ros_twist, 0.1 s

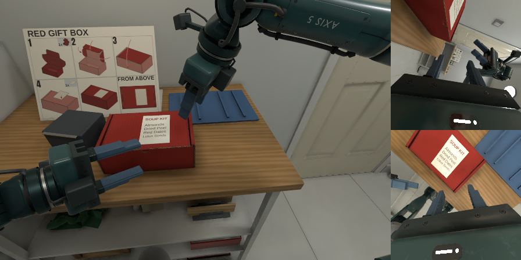R 453 -75 188, 24 27 -93, 77 -64 1, 55. L 371 53 133, 41 -90 -17, 17 -11 98, 55. Base. Camera 113 -16 408, 75 -15 -64, -19 -98 0

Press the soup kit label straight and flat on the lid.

finished: true
